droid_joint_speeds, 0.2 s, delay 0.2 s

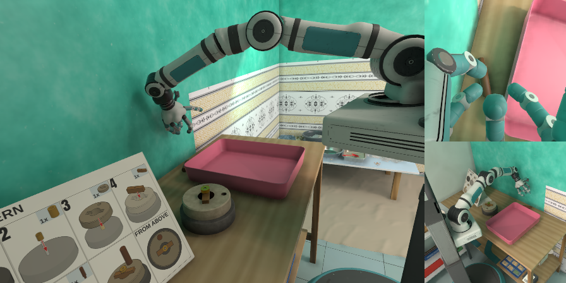R joints -27 66 48 -34 73 -118, 755 211 186, 20 -50 -84, -89 27 -37, 34, tips 0 -29 141, 112 -36 129, 15 20 147, 12 -17 93, -24 -8 146. Torso joints 736. Base. Camera -72 804 489, 69 -63 -34, -70 -71 -10

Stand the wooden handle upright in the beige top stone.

[0.00, 0.01, -0.01, 0.00, 0.01, 0.00, 0.79, 0.000, 0.000, 0.000, 0.000, 0.000, 0.000, 0.000, 0.000, 0.000, 0.000, 0.000, 0.000, 0.000, 0.000, 0.000, -0.081, 0.000, 0.000, 0.00]
